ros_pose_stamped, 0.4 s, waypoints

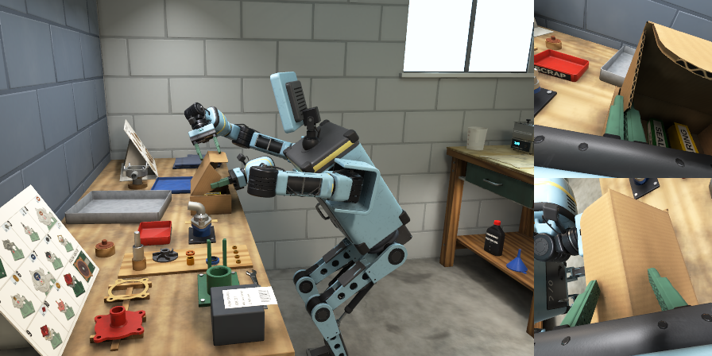R 556 -122 213, -26 58 -77, 94 -1 -33, 69. L 553 26 118, 97 4 -25, 5 -100 4, 2. Base. Camera 646 1644 578, -18 -95 -26, -98 18 1
right_pose: {position: {x: 0.5562, y: -0.1223, z: 0.2127}, orientation: {x: -0.704, y: -0.624, z: -0.102, w: 0.324}}
right_gripper: {position: 0.0686}
left_pose: {position: {x: 0.5531, y: 0.0258, z: 0.1178}, orientation: {x: 0.791, y: 0.030, z: 0.612, w: 0.000}}
left_gripper: {position: 0.0019}
base: {forward: 0.0000, left: 0.0000, turn_left: 0.000}

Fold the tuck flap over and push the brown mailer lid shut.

right_pose: {position: {x: 0.5608, y: -0.1231, z: 0.1956}, orientation: {x: -0.686, y: -0.660, z: -0.192, w: 0.238}}
right_gripper: {position: 0.0441}
left_pose: {position: {x: 0.5537, y: 0.0254, z: 0.1164}, orientation: {x: 0.795, y: 0.029, z: 0.606, w: -0.001}}
left_gripper: {position: 0.0000}
base: {forward: 0.0001, left: 0.0001, turn_left: 0.000}
